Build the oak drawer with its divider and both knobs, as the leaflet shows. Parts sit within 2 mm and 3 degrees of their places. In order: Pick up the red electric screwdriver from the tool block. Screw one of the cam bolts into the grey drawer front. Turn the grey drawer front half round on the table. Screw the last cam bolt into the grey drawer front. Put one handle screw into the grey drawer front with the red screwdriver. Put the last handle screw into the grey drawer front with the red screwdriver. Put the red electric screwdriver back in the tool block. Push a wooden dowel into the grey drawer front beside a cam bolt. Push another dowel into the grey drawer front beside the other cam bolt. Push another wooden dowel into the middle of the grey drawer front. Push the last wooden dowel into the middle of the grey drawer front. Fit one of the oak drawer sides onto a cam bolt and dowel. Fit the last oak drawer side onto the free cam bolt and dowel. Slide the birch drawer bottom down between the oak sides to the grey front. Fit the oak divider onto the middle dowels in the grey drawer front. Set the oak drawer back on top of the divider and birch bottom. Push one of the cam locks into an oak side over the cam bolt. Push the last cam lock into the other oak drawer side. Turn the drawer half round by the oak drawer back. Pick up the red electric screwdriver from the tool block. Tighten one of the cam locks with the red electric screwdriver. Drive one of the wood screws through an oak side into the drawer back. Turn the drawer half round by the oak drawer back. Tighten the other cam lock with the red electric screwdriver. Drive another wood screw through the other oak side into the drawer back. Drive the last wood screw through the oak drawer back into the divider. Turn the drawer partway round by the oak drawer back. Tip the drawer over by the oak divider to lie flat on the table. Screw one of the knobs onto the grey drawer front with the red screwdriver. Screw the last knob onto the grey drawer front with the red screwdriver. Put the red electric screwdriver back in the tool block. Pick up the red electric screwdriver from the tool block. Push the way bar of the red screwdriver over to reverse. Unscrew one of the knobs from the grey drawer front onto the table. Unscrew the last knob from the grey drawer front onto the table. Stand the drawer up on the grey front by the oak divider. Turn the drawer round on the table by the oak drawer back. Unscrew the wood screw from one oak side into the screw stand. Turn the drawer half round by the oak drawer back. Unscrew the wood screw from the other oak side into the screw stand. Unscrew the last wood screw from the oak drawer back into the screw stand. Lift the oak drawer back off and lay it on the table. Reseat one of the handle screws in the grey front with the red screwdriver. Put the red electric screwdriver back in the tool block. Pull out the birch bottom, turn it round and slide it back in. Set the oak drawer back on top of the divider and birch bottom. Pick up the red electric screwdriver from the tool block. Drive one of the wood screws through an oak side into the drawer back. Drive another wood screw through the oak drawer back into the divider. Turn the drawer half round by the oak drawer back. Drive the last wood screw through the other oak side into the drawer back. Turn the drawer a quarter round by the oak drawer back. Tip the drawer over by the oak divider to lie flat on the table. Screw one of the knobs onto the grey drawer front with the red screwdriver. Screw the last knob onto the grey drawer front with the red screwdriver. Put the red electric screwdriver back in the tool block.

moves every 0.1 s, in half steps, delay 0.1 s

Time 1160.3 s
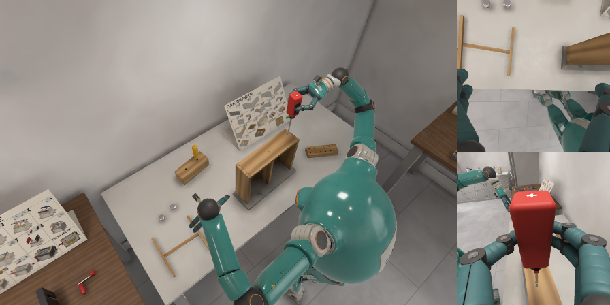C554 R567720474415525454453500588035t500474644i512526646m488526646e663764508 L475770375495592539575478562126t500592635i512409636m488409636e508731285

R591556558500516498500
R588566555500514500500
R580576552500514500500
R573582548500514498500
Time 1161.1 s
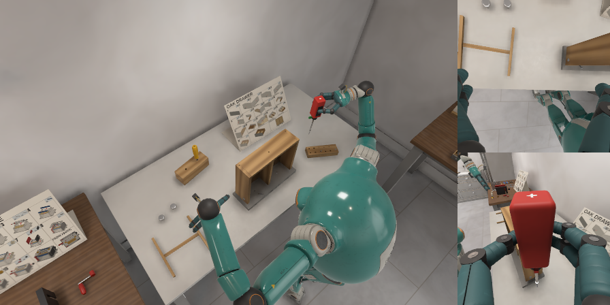C554 R601749497407525474473499596035t500474644i512526646m488526646e675804489 L475770375495592539575478562126t500592635i512409636m488409636e508731285

R561600539500512500500e522560425
R559600536500512498500e530546423
R560600535500510498500e545528420
R556594534500508498500e535520430
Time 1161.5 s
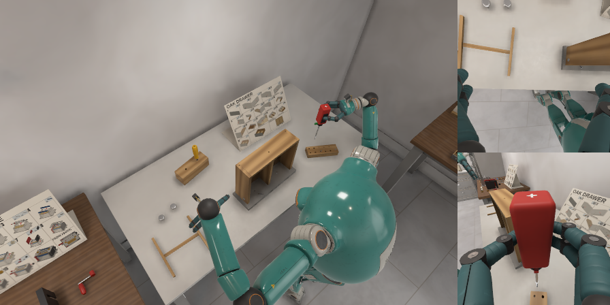C554 R614771506405524482481500598035t500474644i512526646m488526646e679818473 L475770375495592539575478562126t500592635i512409636m488409636e508731285

R545578527500508498500e522514450
R529552517e525502463
R516530510500504498500e526494477
Re514494491
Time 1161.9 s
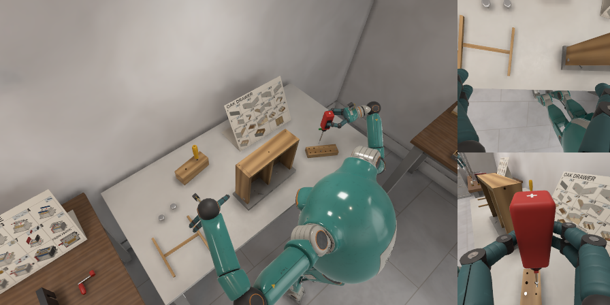C554 R624787511404524487486499599035t500474644i512526646m488526646e686821461 L475770375495592539575478562126t500592635i512409636m488409636e508731285

hold
hold
hold
R501508496
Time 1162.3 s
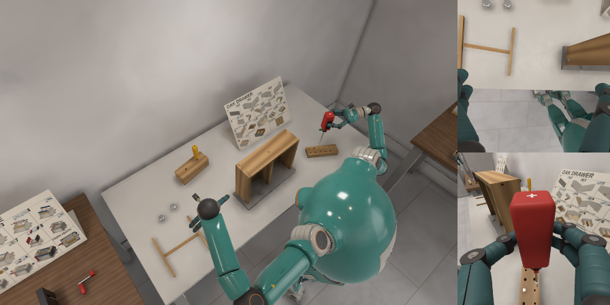C554 R625789512404525488488499599035t500474644i512526646m488526646e687820460 L475770375495592539575478562126t500592635i512409636m488409636e508731285

R504516493
R504518491
R504516493
R501510494
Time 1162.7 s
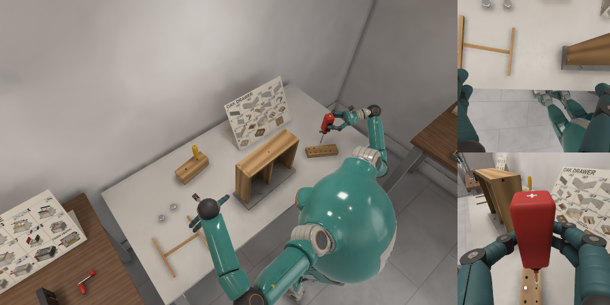C554 R625792511404525488488499599035t500474644i512526646m488526646e687821457 L475770375495592539575478562126t500592635i512409636m488409636e508731285

hold
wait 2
R500500500
R500504500
R500508500
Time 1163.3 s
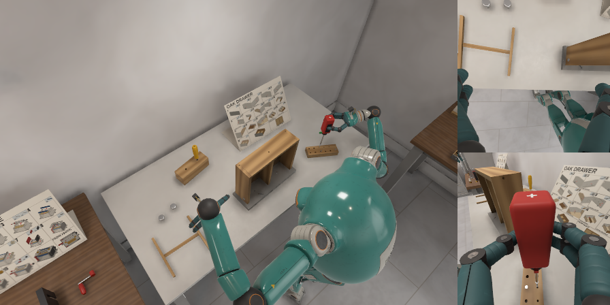C554 R626793510404525488488499599035t500474644i512526646m488526646e687822456 L475770375495592539575478562126t500592635i512409636m488409636e508731285

R500510500
R500510500
R500510500
R500510500
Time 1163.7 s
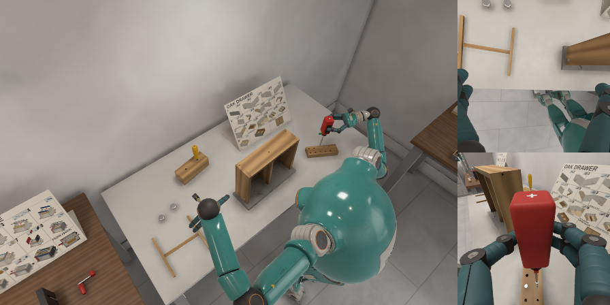C554 R626796511404525488487499599035t500474644i512526646m488526646e686823455 L475770375495592539575478562126t500592635i512409636m488409636e508731285

R500508500
R502508500
R502510500
R500510500
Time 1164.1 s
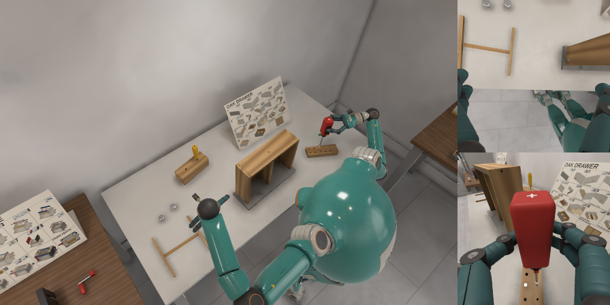C554 R626797511404525488487499599035t500474644i512526646m488526646e686824454 L475770375495592539575478562126t500592635i512409636m488409636e508731285

R500508498
R500506498
hold
hold
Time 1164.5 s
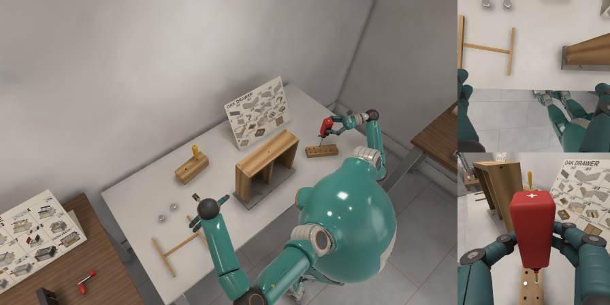C554 R626800510404525488488499599035t500474644i512526646m488526646e685824453 L475770375495592539575478562126t500592635i512409636m488409636e508731285

hold
R502498500
R506496501
R508496502
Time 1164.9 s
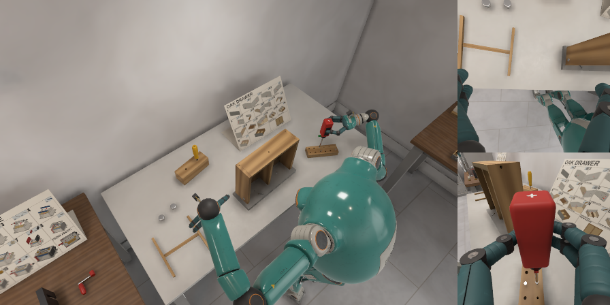C554 R626800511404525488488499599035t500474644i512526646m488526646e685824453 L475770375495592539575478562126t500592635i512409636m488409636e508731285

R508496500
R508496500
R510492500
R512478501
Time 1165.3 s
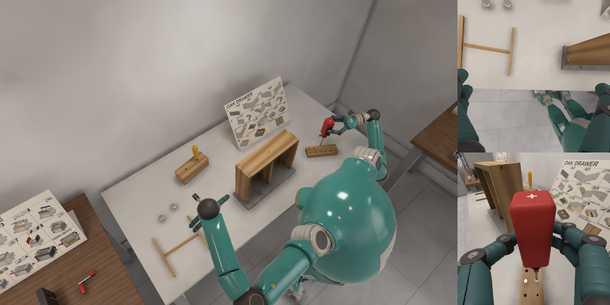C554 R627799511404525488488499599035t500474644i512526646m488526646e686824453 L475770375495592539575478562126t500592635i512409636m488409636e508731285

R512462501
R510450500
R510452502
R506468501
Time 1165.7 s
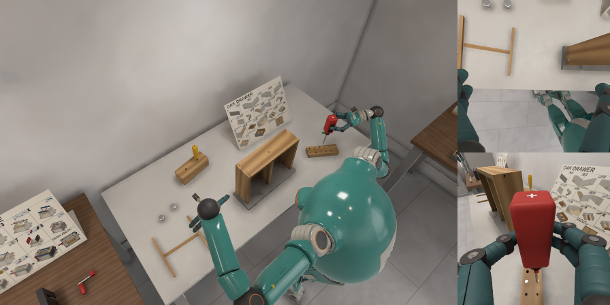C554 R630792511404525488488499599035t500474644i512526646m488526646e689821456 L475770375495592539575478562126t500592635i512409636m488409636e508731285

hold
hold
hold
Lt500499500i500501500
Lt500495504i500505504m500505504
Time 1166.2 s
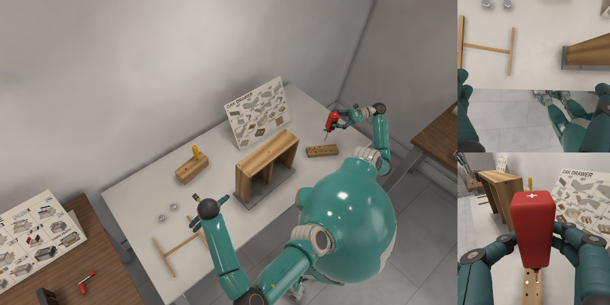C554 R631788511404525488488499599035t500474644i512526646m488526646e690819458 L475770375495592539575478562126t500592635i512409636m488409636e508731285

Lt500490507i500510507m500511507
Lt500486509i500514509m500515509
Lt500488508i500513508m500513508
Lm500508505
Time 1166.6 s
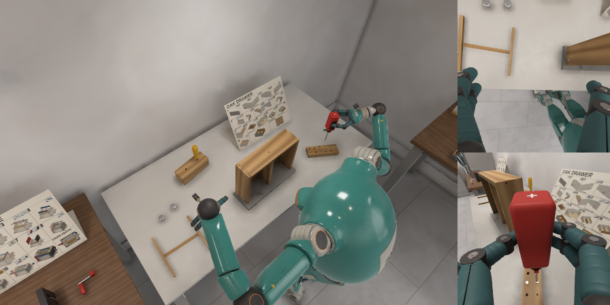C554 R631789511404525488487499599035t500474644i512526646m488526646e690819458 L475770375495592539575478562126t500581642i512420643m488420643e508731285

Lt500496502
hold
hold
R483494502500502500500 L509500512498506501500t500492500i500509500m500509500
R462488505500506500500 L522500530497516503500t500491502i500504501m500504501
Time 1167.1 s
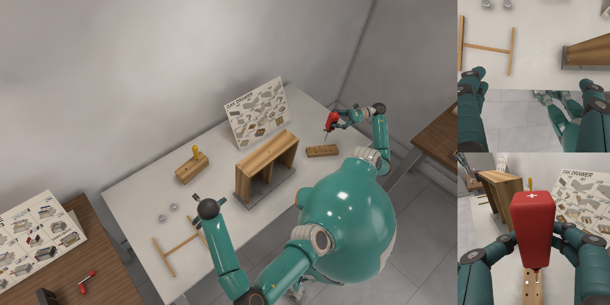C554 R631789511404525488487499599035t500474644i512526646m488526646e690819458 L475770375495592539575478562126t500575646i512426647m488426646e508731285

R431482513500512500500 L541498555495530505500t500479505i500516504m500516504
R406476517500518500500 L557498573490540506500t500498499i500503499m500504499
R393470518500520502500 L568500586488546507500i500501499m500501499
R391470518501522502500 L571498593490548508500t500506497i500498498m500498498e471444590
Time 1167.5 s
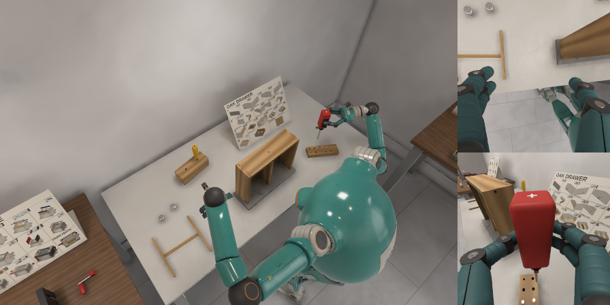C554 R617785514403525496496500600035t500474644i512526647m488526646e686820461 L483770385499594535587483547104t500560649i512438649m488438649e504725293

R387468519502522500500 L572498595490550508500t500499500m500500499e478438602
R385468518500522500500 L573496593490550508500t500479503i500517502m500518502
R384468520500522502500e449492558 L571498593490548508500t500499499i500501499m500501499
R382468520500522502500e440488564 L572500595490550508500t500504498i500498499m500497499
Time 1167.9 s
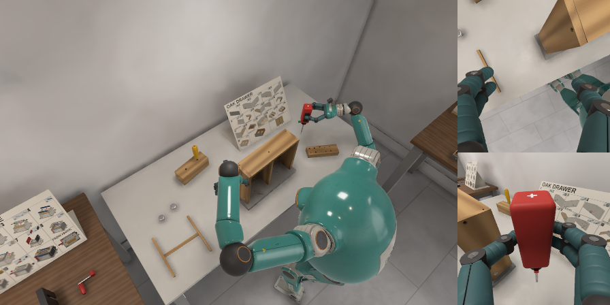C554 R593779518404525511511499599035t500474644i512526647m488526646e679820470 L499769405504596526599492513103t500560647i512439648m488440648e498712315

R385466518502522500500e433482566 L573498593490550508500
R387468517502522500500e423480564 L573498593490550508500
R391468518500522502500e414478560 L573498593490550508500
R397472517500520500500e412478553 L571500593490548508500
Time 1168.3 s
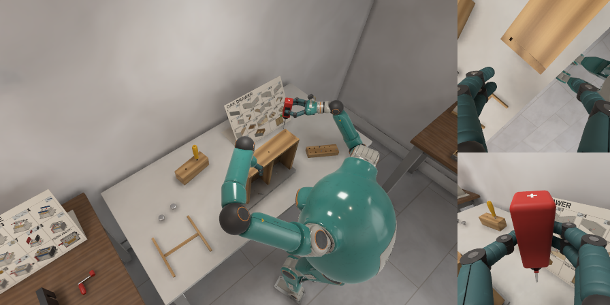C554 R568773522407525526527499596035t500475644i512526647m488526646e664817484 L515769425506599516597498477109t500564646i512438647m488438647e499705342

R421478512500514500500 L575498593490550508500
R451486507500510500500 L575498593489550510500
R478492505 L572498589492546508500
L565498581492542506500e562512603
